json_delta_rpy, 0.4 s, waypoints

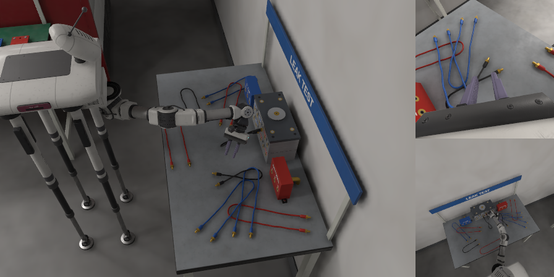R 787 -318 139, -40 -52 -76, -83 55 7, 29. Base. Camera 518 -1439 1621, 9 64 -76, 99 -16 -2

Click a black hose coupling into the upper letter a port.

{"arm": {"position": {"x": -19.9, "y": -38.7, "z": -44.0}, "rotation": {"roll": -1.4, "pitch": -3.4, "yaw": -18.6}}, "base": {"forward": 0.1, "left": 0.0, "turn_left": 0.0}}
